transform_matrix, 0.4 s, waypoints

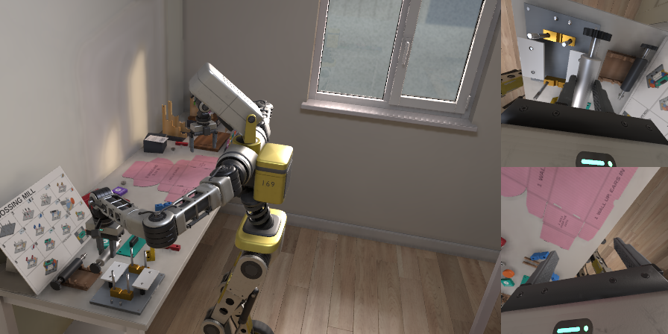R 330 -369 231, -1 0 -100, -71 -70 1, 104. L 410 369 139, 0 0 -100, 100 0 0, 31. Base. Camera -282 1430 1072, 19 -88 -44, -97 -24 6
right matrix: 0.703 -0.711 -0.008 0.330 -0.711 -0.703 -0.001 -0.369 -0.005 0.007 -1.000 0.231; gripper: 0.104
left matrix: -0.004 1.000 0.003 0.410 1.000 0.004 0.001 0.369 0.001 0.003 -1.000 0.139; gripper: 0.031
base: 0.000 0.000 0.000

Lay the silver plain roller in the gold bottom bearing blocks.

right matrix: 0.703 -0.711 -0.007 0.330 -0.711 -0.703 -0.001 -0.370 -0.004 0.006 -1.000 0.231
left matrix: -0.004 1.000 0.000 0.346 1.000 0.004 0.000 0.362 0.000 0.000 -1.000 0.157; gripper: 0.020
